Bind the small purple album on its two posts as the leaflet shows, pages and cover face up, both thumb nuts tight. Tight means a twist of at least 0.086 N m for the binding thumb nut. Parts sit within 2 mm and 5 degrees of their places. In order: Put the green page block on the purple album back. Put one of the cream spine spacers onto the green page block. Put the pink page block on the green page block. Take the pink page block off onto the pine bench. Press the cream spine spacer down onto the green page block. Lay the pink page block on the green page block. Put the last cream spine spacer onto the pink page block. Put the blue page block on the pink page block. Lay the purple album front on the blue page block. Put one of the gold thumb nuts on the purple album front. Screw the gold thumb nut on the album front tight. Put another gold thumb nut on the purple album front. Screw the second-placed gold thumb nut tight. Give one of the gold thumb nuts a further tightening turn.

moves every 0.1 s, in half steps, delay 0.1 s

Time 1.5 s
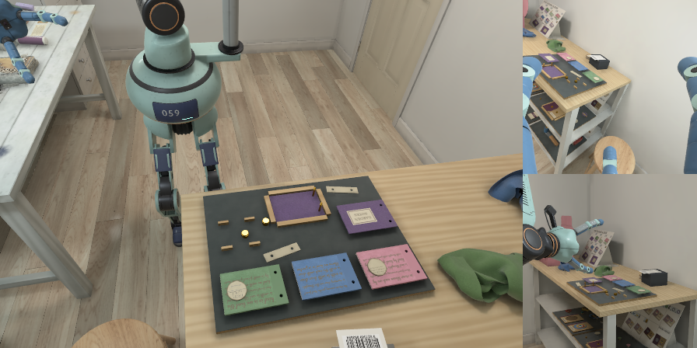C546 R381572410576507435435519426142t500418647i571541647m429541647e388502465

hold
B501502500
B505506500
B509512500
B514518500
B518523500
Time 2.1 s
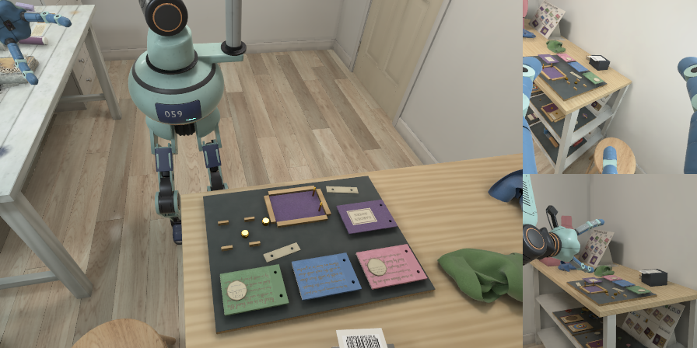C546 R385572408576507435435519426142t500418647i571541647m429541647e391502463

B521528500
B523531499
B526533499
B526534500
B526534500
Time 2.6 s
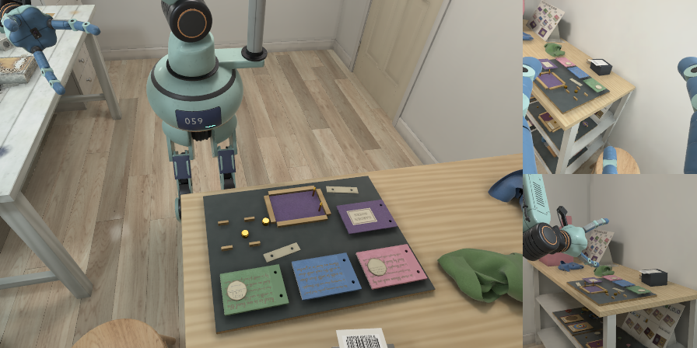C546 R404572399576507435435519426142t500418647i571541647m429541647e409502455

B526533500
B525532500
B523530499
B519526499
B516521500
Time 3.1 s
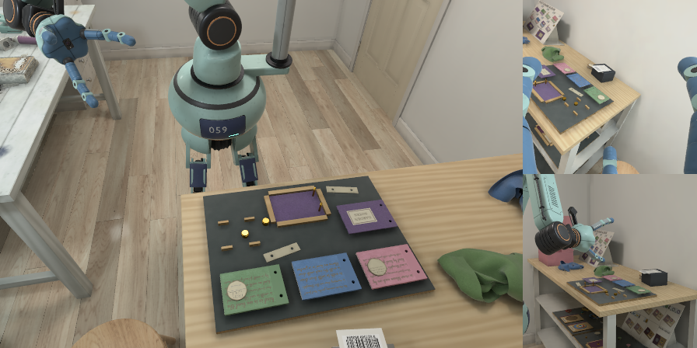C546 R424572389576507435435519426142t500418647i571541647m429541647e430502445

B512515500
B508510500
hold
hold
hold
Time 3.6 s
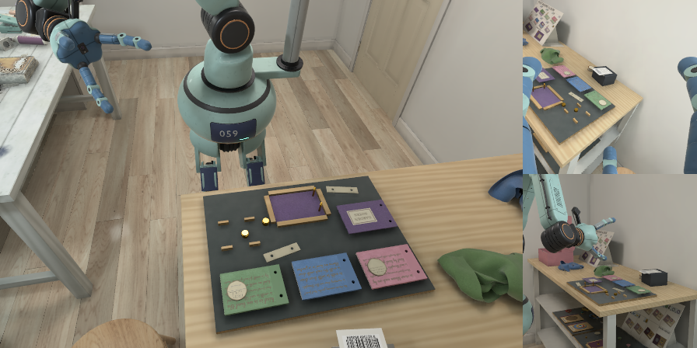C546 R431572385576507435435519426142t500418647i571541647m429541647e438502440

hold
hold
R516506497501498502500
R534516494502496506500
R555526490501494512500
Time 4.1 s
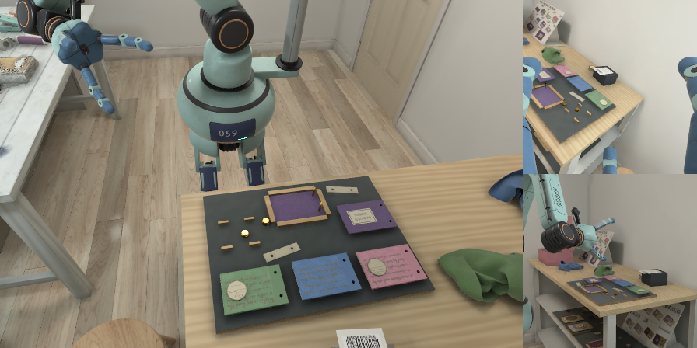C546 R434574385577509436436518426142t500418647i571541647m429541647e440501440

R574534489503492516500
R585538486504488520500
R587538485505484526500
R583536486505482532500
R582536487506480536500
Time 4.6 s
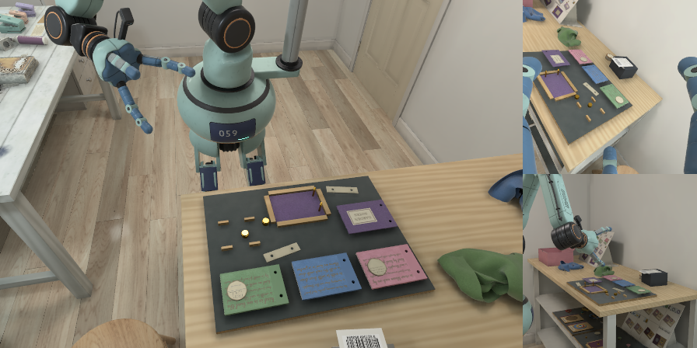C546 R457584382580527446443507418142t500418647i571541647m429541647e453497438

R578534488507478540500
R576532488508476541500
R573530487508476543500
R569528488509476545500
R569528488507474546500
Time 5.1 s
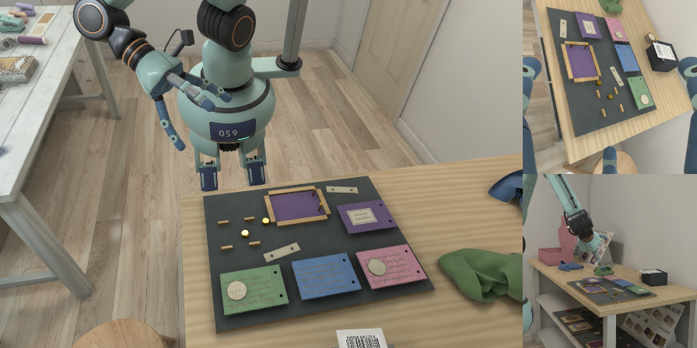C546 R478594379572562467463494407142t500418647i571541647m429541647e471492444

R569528488507474546500
R569528488509474545500
R571530488509474545500
R571530488506476544500
R574532489506476542500
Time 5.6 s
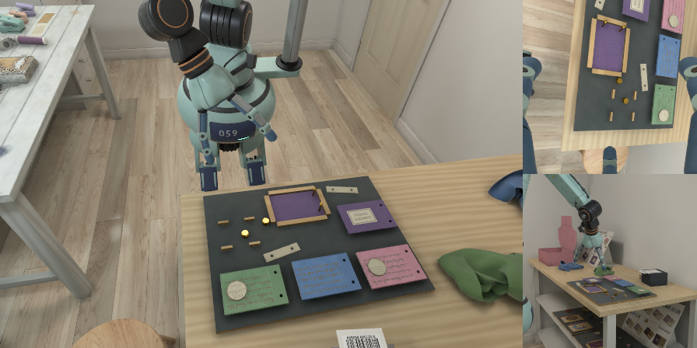C546 R495603377548587486488490401142t500418647i571541647m429541647e478490449

R580532487505476540500
R583534484505478538500
R585538486506482534500
R590542487504482530500
R592544486503484526500
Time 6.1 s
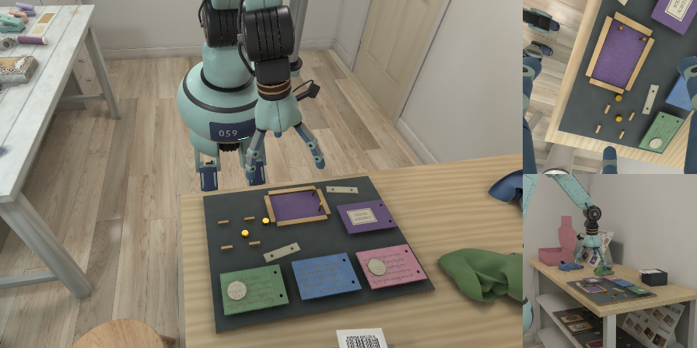C546 R517613373515599497512495401142t500418647i571541647m429541647e485493439

R590548487504488520500
R574562489502492514500
R550570494500496508500
R524560497501498504500
R506544498
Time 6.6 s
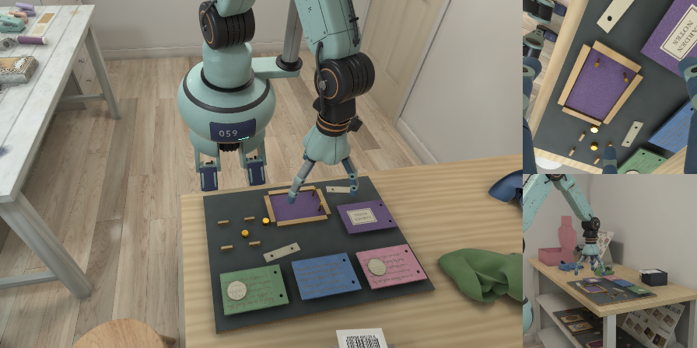C546 R536629371499600500521500402142t500418647i571541647m429541647e500504423

R498524501
hold
hold
hold
hold
R492500486t500505500i496498500m504498500
